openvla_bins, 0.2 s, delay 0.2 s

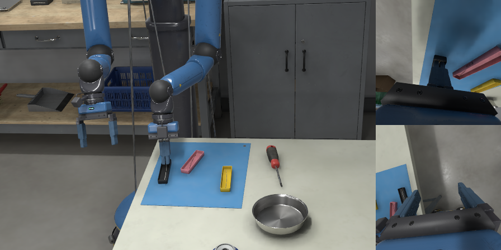R -278 54 1799, 11 99 6, -96 9 27, 94. L -71 114 1861, 6 99 12, 100 -5 -8, 2. Base. Camera 1019, -8 -87 -48

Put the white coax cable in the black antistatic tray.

128 128 128 128 128 128 255 128 128 128 128 128 128 0 128 128 128
